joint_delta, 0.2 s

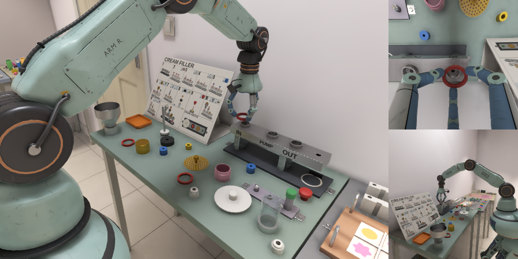R joints 21 44 68 3 61 -60, 574 -225 153, 0 0 -100, 79 61 0, 47, tips 0 -28 146, 30 17 146, -27 16 146. Torso joints 285. Base. Camera -219 -379 519, 81 35 -48, 40 -92 0

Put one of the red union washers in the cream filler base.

R505525468499503497486t500506498i492494498m507496498 B500500500
